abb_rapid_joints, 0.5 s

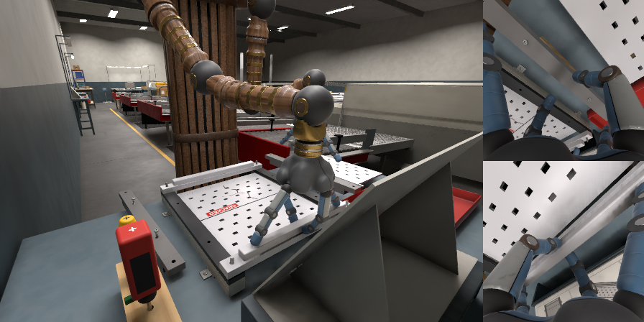R joints -27 40 16 49 -11 -88 4, 768 2 89, 0 0 -100, 98 18 0, 18, tips 0 -19 179, 140 1 162, 0 18 179, -139 0 163. L joints 17 -11 -9 123 -2 -112 -88, 434 283 137, 0 -1 -100, -19 98 0, 53, tips 0 37 179, 144 0 160, 0 -36 179, -144 0 159. Torso joints 572. Base. Camera 1144 -321 420, -86 38 -33, 40 92 0
T_ROB_R: MoveAbsJ [-26.8,39.8,16.4,49.0,-10.5,-87.6,4.0], vmax, fine, tool0;
T_ROB_R: g_MoveTo 17.5;
T_ROB_R: Set_thumb [0.0,-19.2,178.6];
T_ROB_R: Set_index [140.5,0.5,162.4];
T_ROB_R: Set_middle [-0.4,17.9,179.2];
T_ROB_R: Set_ring [-139.4,-0.2,162.8];
T_ROB_L: MoveAbsJ [17.2,-11.1,-8.9,123.4,-1.6,-112.3,-88.2], vmax, fine, tool0;
T_ROB_L: g_MoveTo 53.4;
T_ROB_L: Set_thumb [0.0,36.5,178.7];
T_ROB_L: Set_index [143.8,-0.1,159.6];
T_ROB_L: Set_middle [-0.2,-36.5,178.6];
T_ROB_L: Set_ring [-144.4,0.1,159.0];
Set_torso [571.8];
Set_base [0.0,0.0,0.0];

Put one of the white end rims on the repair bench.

T_ROB_R: MoveAbsJ [-27.5,38.7,16.2,56.0,-10.2,-93.4,3.4], vmax, fine, tool0;
T_ROB_R: g_MoveTo 2.9;
T_ROB_R: Set_thumb [0.0,3.8,164.3];
T_ROB_R: Set_index [133.9,0.3,167.8];
T_ROB_R: Set_middle [-0.4,-15.2,155.1];
T_ROB_R: Set_ring [-132.6,-0.3,167.9];
T_ROB_L: g_MoveTo 53.3;
T_ROB_L: Set_thumb [0.0,37.0,178.7];
T_ROB_L: Set_index [146.4,-0.1,157.3];
T_ROB_L: Set_middle [-0.2,-36.6,178.6];
T_ROB_L: Set_ring [-146.5,0.1,157.1];
